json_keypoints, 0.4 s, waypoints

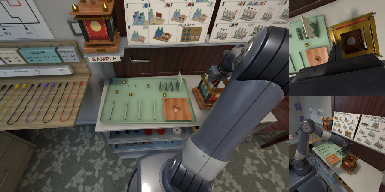R 509 -257 191, 34 1 -94, 3 -100 0, 2. Base. Camera 16 148 691, 62 -3 -78, -6 -100 0
{"arm": {"points": [467.8, -258.4, 304.2, 508.4, -246.2, 191.4, 509.0, -268.1, 191.4]}, "base": [0.0, 0.0, 0.000]}

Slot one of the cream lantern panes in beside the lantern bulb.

{"arm": {"points": [467.6, -258.5, 288.7, 508.2, -247.4, 175.9, 508.7, -267.3, 175.9]}, "base": [-0.1, -0.1, 0.000]}
